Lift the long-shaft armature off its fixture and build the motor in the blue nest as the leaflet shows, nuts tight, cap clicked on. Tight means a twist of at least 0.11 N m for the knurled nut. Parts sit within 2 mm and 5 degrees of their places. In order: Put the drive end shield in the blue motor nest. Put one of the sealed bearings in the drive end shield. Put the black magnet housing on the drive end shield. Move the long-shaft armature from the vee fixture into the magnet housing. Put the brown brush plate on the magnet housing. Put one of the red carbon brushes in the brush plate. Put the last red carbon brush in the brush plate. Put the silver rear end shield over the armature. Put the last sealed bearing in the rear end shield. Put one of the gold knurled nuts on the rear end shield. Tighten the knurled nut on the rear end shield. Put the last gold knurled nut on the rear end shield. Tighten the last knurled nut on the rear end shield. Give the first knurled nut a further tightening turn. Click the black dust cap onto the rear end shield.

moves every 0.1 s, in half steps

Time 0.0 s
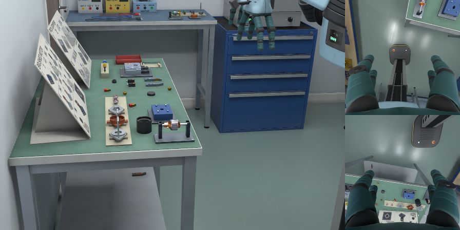C524 R568586664500600500533500406112t519434631i519566631m481566631r481434631e630539708 L563579572500600500467500594112t519566631i519434631m481434631r481566631e605543511

R504498498 L504500498
R504504498 L504504498
R504518498e498518501 L504518498e499518503
R504536498e498536501 L504536498e498536501
R504554498e500548500 L504554498e498552501
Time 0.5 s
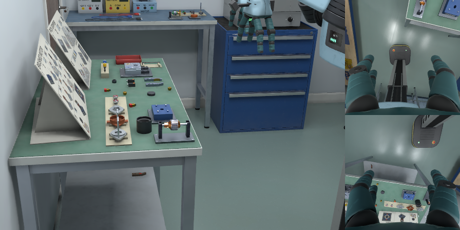C524 R568589664500600500533500406112t519434631i519566631m481566631r481434631e630541708 L563581572500600500467500594112t519566631i519434631m481434631r481566631e605545510

R502560499e500554500 L502562499e500558500
R502562499e500556500 L502562499e500560500
R502560499e500558500 L504560498e500560500
R504554498e498560501 L504554498e501558502
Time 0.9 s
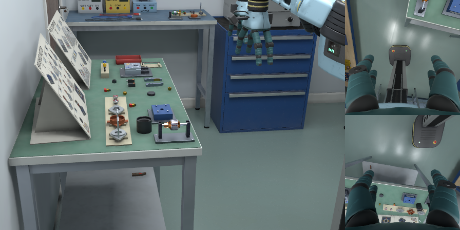C524 R568598664500600500533500406112t519434631i519566631m481566631r481434631e630549708 L563591572500600500467500594112t519566631i519434631m481434631r481566631e605554510

R504542498e496558502 L504542498e502552504
hold
hold
L504504498
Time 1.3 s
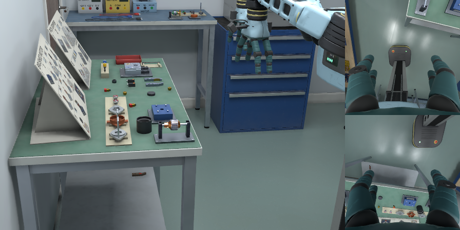C524 R568603664500600500533500406112t519434631i519566631m481566631r481434631e630556708 L563596572500600500467500594112t519566631i519434631m481434631r481566631e605560511

hold
hold
hold
hold
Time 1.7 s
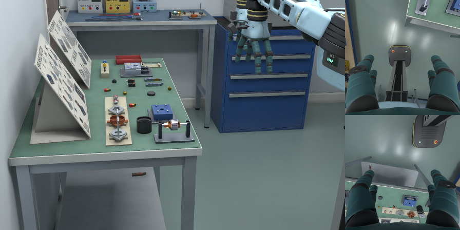C524 R568604664500600500533500406112t519434631i519566631m481566631r481434631e630556708 L563596572500600500467500594112t519566631i519434631m481434631r481566631e605560511

B503497506
B510489520
B519479537
B527471552
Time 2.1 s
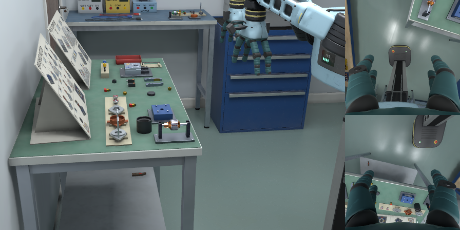C524 R557603660500600500540500408112t519434631i519566631m481566631r481434631e618556709 L559596568500600500460500592112t519566631i519434631m481434631r481566631e604560510

B532467562
B535465566
B535465565
B531468559
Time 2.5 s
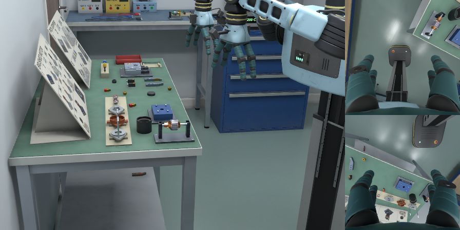C524 R525604647501600500557500418112t519434631i519566631m481566631r481434631e579556707 L545597557501600500443500582112t519566631i519434631m481434631r481566631e602560509

B524475547
B516483531
B507493514
hold
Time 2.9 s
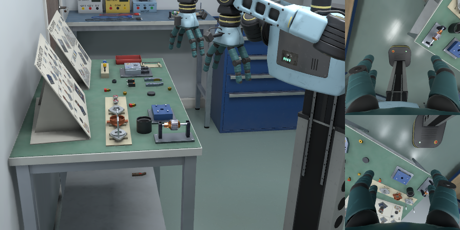C524 R514604640501600500563500423112t519434631i519566631m481566631r481434631e559556702 L541597552500600500437500578112t519566631i519434631m481434631r481566631e602560507

hold
hold
hold
hold
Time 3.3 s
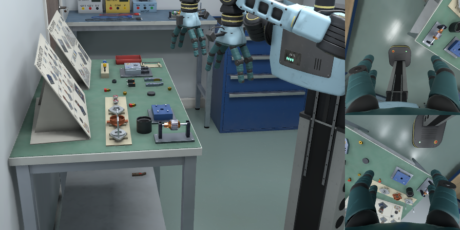C524 R515604640500600500563500422112t519434631i519566631m481566631r481434631e559556702 L542597552500600500437500578112t519566631i519434631m481434631r481566631e602560508

hold
R506498500
hold
hold
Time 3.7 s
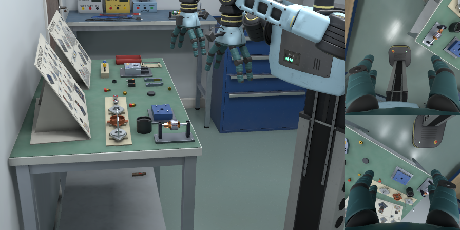C524 R516604640500600500563500422112t519434631i519566631m481566631r481434631e559556702 L542596552500600500437500578112t519566631i519434631m481434631r481566631e602560508

hold
hold
R493504488500486500500t500512500i500488500m500488500r500512500
R482510473500468500500
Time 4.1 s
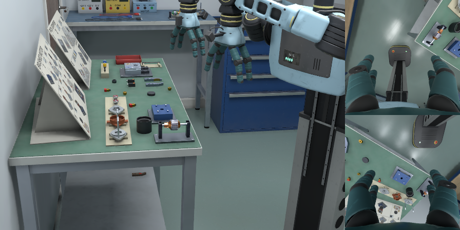C524 R515604639500600500565500424104t519440632i519561632m481561632r481439632e559557702 L542597552500600500437500578112t519566631i519434631m481434631r481566631e602560508

R461522447500436500500t500511500i500489500m500489500r500511500
R439532426500410500500t500509499i500490499m500490499r500510499
R422542405498386501500t500505501i500492501m500492501r500508501
R413548393498374501500t500503500i500497500m500497500r500503500
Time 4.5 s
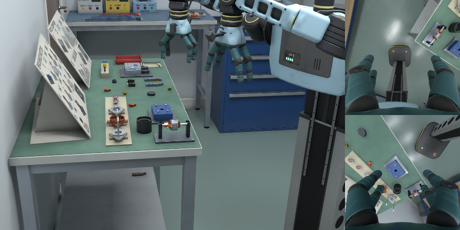C524 R505609628501600501593499463082t519451632i519549632m481549632r481451632e541565697 L542597552500600500437500578112t519566631i519434631m481434631r481566631e602560508

R410552388496368502500t500506500i500491500m500491500r500509500e355676378
R410554386496366502500t500515499i500479499m500479499r500521499e388640371
R411552383499362503500t500503500i500495500m500495500r500505500e413572374
R411550379500360504500t500495499i500506499m500506499r500494499e429532376
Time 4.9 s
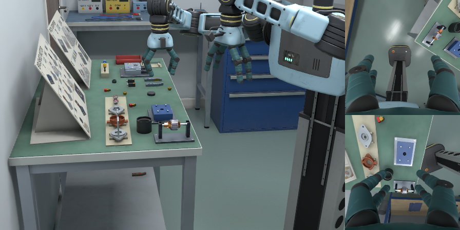C524 R490618611503600499594497533062t519459631i519537632m481537632r481463632e521589679 L542597552500600500437500578112t519566631i519434631m481434631r481566631e602560508

R409548380500360506500t500491500e443518377
R406548383499360507500e452514373
R405548386499360507500
R408548387498362505500
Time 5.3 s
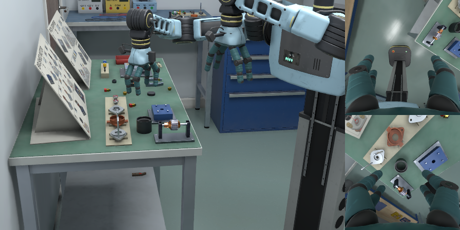C524 R475625593503600500547498588080t519452631i519547631m481547631r481452631e513592659 L542597552500600500437500578112t519566631i519434631m481434631r481566631e602560508

R417544398498374505500
R429538412498392505500
R450530436498422505500
R469524461498448505500
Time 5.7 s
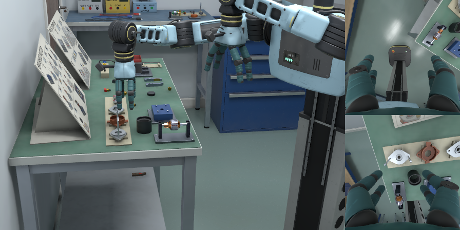C524 R465632580503600501493499600080t519451631i519548631m481548631r481452631e510591640 L542597552500600500437500578112t519566631i519434631m481434631r481566631e602560508

R483516481
R494512492
hold
hold
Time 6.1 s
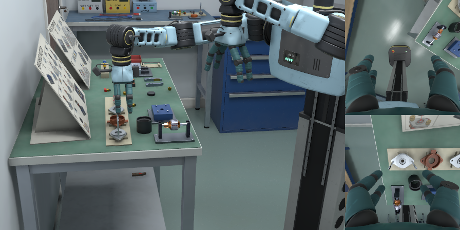C524 R463634578501600500485500599080t519451631i519548631m481548631r481452631e510591637 L542597552500600500437500578112t519566631i519434631m481434631r481566631e602560508

hold
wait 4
R504498500
R507496501
hold
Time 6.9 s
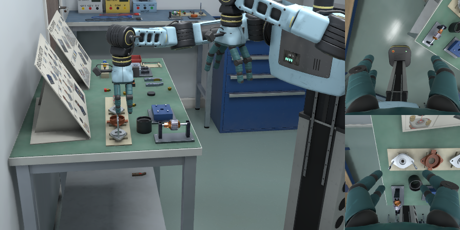C524 R463634578501600500485500599080t519451631i519548631m481548631r481452631e510592637 L542597552500600500437500578112t519566631i519434631m481434631r481566631e602560508

hold
R504498500
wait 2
R503512501
R503526501
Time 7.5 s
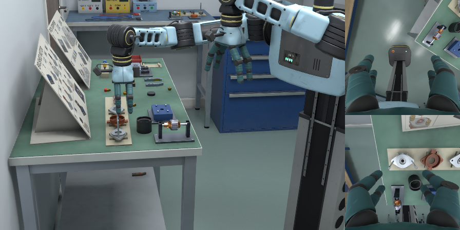C524 R463634578501600500485500599080t519451631i519548631m481548631r481452631e510592637 L542597552500600500437500578112t519566631i519434631m481434631r481566631e602560508

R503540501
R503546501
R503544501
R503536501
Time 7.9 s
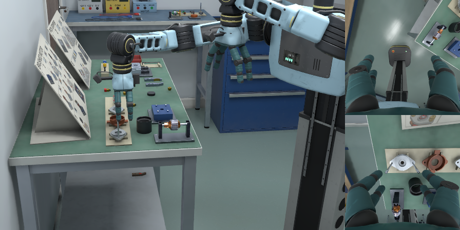C524 R463641579501600500485500599080t519451631i519548631m481548631r481452631e511594638 L542597552500600500437500578112t519566631i519434631m481434631r481566631e602560508

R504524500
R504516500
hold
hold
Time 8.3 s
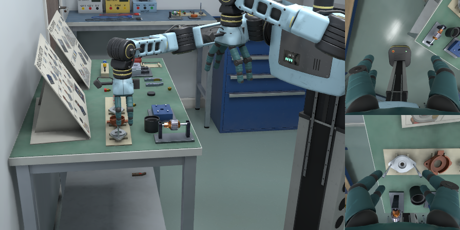C524 R463644579501600500485500599080t519451631i519548631m481548631r481452631e511596638 L542597552500600500437500578112t519566631i519434631m481434631r481566631e602560508

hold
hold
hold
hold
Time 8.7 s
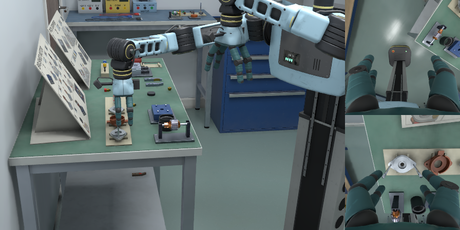C524 R463644579501600500485500599080t519451631i519548631m481548631r481452631e511596638 L542597552500600500437500578112t519566631i519434631m481434631r481566631e602560508

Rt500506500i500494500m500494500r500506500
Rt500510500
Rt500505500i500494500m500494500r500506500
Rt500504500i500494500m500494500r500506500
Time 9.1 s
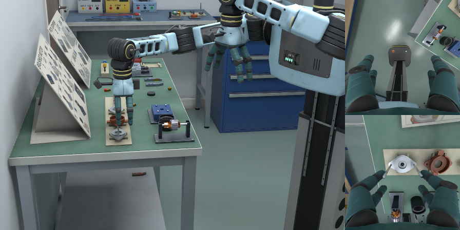C524 R463644579501600500485500599069t519458631i519543631m481543631r481457631e511596638 L542597552500600500437500578112t519566631i519434631m481434631r481566631e602560508

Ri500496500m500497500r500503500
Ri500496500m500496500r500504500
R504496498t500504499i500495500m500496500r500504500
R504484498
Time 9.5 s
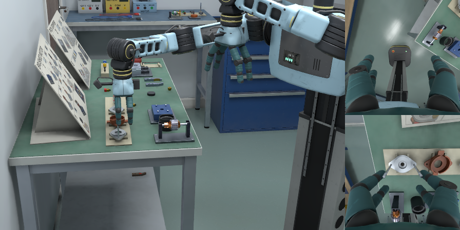C524 R463644578501600500485500599067t519459631i519542631m481538631r481462631e511596638 L542597552500600500437500578112t519566631i519434631m481434631r481566631e602560508

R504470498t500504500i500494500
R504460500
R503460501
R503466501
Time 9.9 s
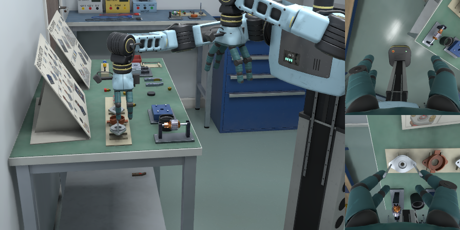C524 R463639578501600500485500599066t519459631i519542631m481537631r481463631e511594638 L542597552500600500437500578112t519566631i519434631m481434631r481566631e602560508

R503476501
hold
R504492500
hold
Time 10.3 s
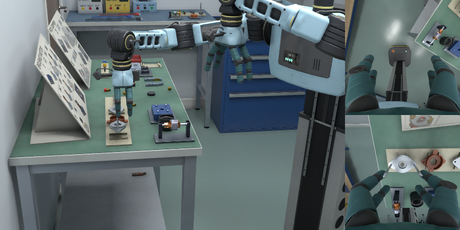C524 R463637579501600500485500599066t519459631i519542631m481537631r481463631e511593638 L542597552500600500437500578112t519566631i519434631m481434631r481566631e602560508

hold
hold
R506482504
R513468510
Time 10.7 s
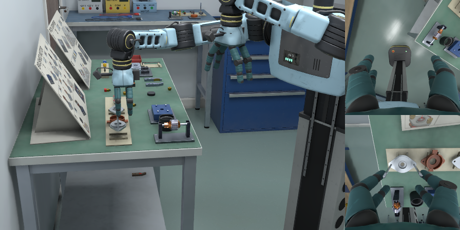C524 R463636579501600500485500599066t519459631i519542631m481537631r481463631e511593638 L542597552500600500437500578112t519566631i519434631m481434631r481566631e602560508

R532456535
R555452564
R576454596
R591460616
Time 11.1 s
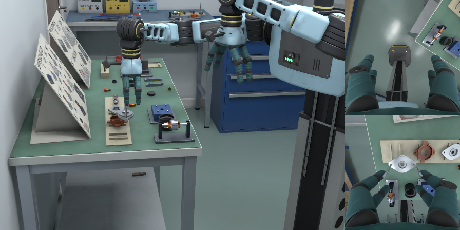C524 R471629588499600500485500599066t519459631i519542631m481537631r481463631e511592649 L542597552500600500437500578112t519566631i519434631m481434631r481566631e602560508

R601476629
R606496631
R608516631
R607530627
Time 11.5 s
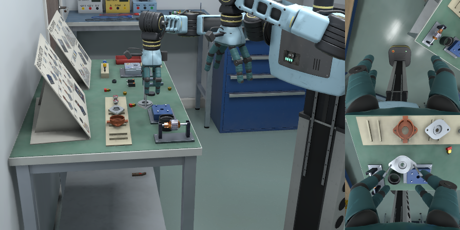C524 R486629608499600499485500599066t519459631i519542631m481537631r481463631e518589673 L542597552500600500437500578112t519566631i519434631m481434631r481566631e602560508

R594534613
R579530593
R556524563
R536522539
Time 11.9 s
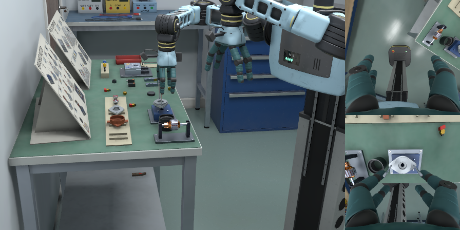C524 R497634622500600500485500599066t519459631i519542631m481537631r481463631e530580690 L542596552500600500437500578112t519566631i519434631m481434631r481566631e602560508

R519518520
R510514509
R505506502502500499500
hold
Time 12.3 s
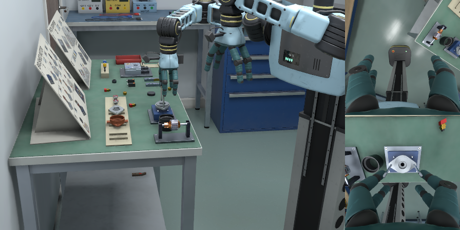C524 R498636624501600500485500599066t519459631i519542631m481537631r481463631e532578692 L542597552500600500437500578112t519566631i519434631m481434631r481566631e602560508

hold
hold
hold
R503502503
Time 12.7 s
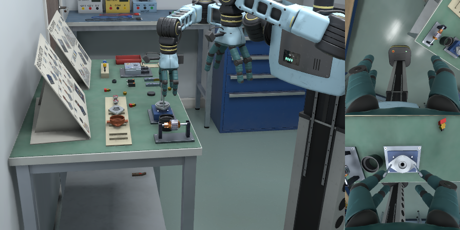C524 R498636624501600501485499599066t519459631i519542631m481537631r481463631e532579692 L542597552500600500437500578112t519566631i519434631m481434631r481566631e602560508

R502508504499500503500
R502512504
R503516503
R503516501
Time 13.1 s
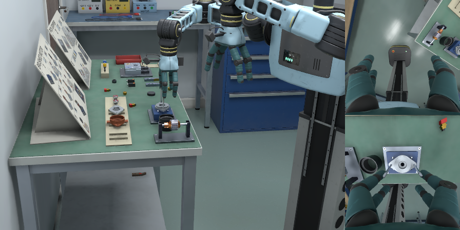C524 R498638624500600500485499599066t519459631i519542631m481537631r481463631e533578692 L542597552500600500437500578112t519566631i519434631m481434631r481566631e602560508

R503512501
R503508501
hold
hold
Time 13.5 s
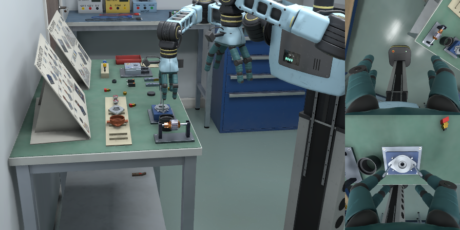C524 R498640624500600500485499599066t519459631i519542631m481537631r481463631e533578692 L542597552500600500437500578112t519566631i519434631m481434631r481566631e602560508

hold
hold
Rt500502500i500498500
Rt500499500i500501500
Rt500497500i500503500m500502500r500498500
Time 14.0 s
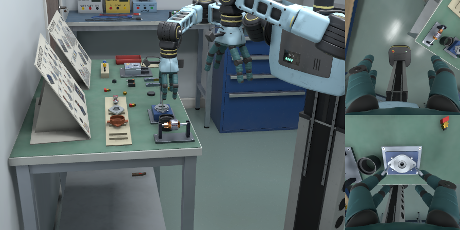C524 R498640625500600500485499599064t519460631i519541631m481537631r481463631e533578692 L542597552500600500437500578112t519566631i519434631m481434631r481566631e602560508

Rt500495500i500506500m500505500r500495500
Rt500489500i500511500m500514500r500486500
R504498498t500490500i500508500
Rt500495500
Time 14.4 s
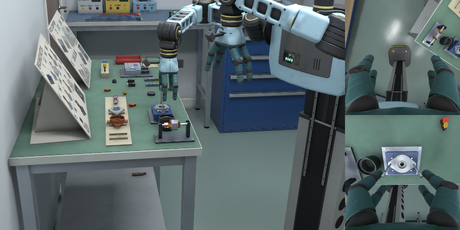C524 R498640625500600500485499599083t519450631i519549631m481546631r481454631e533578692 L542597552500600500437500578112t519566631i519434631m481434631r481566631e602560508

hold
R502492499
R502484499
R503470501
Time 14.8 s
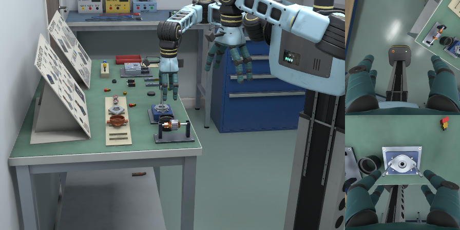C524 R498639624500600500485500599085t519449631i519551631m481550631r481450631e533578692 L542597552500600500437500578112t519566631i519434631m481434631r481566631e602560508

R504456500
R504452500
R504456498
R504468498
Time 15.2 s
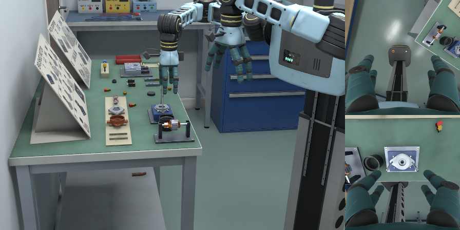C524 R498633624499600500485500599085t519449631i519551631m481550631r481450631e533578693 L542597552500600500437500578112t519566631i519434631m481434631r481566631e602560508

R502478499
R503486501
hold
hold
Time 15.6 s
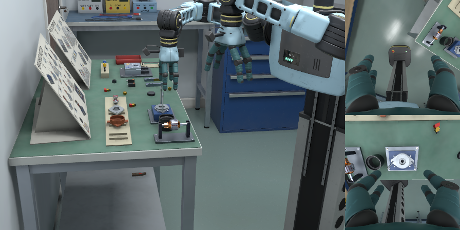C524 R498630624500600500485500599085t519449631i519551631m481550631r481450631e533577693 L542597552500600500437500578112t519566631i519434631m481434631r481566631e602560508

hold
hold
R502498499
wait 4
Rt500498501i500502501m500503501r500497501
Rt500493501i500507501m500508501r500492501
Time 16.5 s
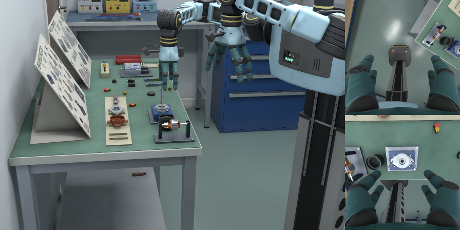C524 R498630624500600500485499599088t519448632i519552631m481552631r481448631e533578693 L542597552500600500437500578112t519566631i519434631m481434631r481566631e602560508

Rt500489500i500512500m500512500r500488500
Rt500488500i500513500m500513500r500487500
Rt500491499
hold
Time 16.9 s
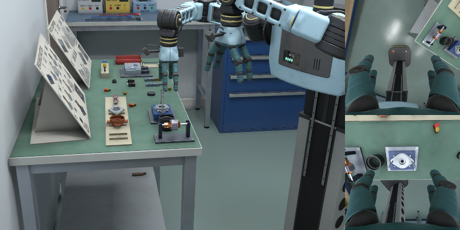C524 R498630624500600500485499599112t519434631i519566631m481566631r481434631e533578693 L542597552500600500437500578112t519566631i519434631m481434631r481566631e602560508

hold
hold
R493490505t500506500i500494500m500494500r500506500
R479484513t500512500i500488500m500488500r500512500
R448484532t500512500
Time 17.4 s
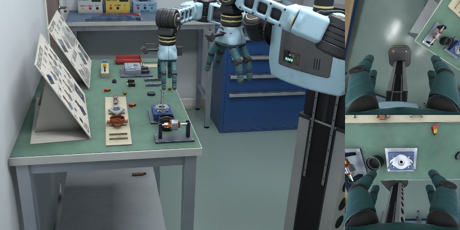C524 R496629625500600500485500599100t519442632i519558632m481559632r481441632e533577693 L542597552500600500437500578112t519566631i519434631m481434631r481566631e602560508

R417490550t500511499i500490499m500490499r500510499
R386494569t500511499i500490499m500490499r500510499
R367502581500502500500t500511495i500490499m500490499r500511499
R361526583t500513488i500489492m500489493r500511493
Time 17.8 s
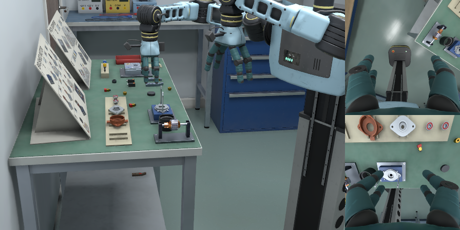C524 R479628635501600500486500599074t519456629i519547631m481547631r481453631e532578691 L542597552500600500437500578112t519566631i519434631m481434631r481566631e602560508

R367554581t500517483i500487487m500487487r500513487
R379586574t500514485i500483483m500483483r500517483
R392608568t500510489i500486485m500486485r500514485
R413614556t500509494i500490489m500490489r500510489
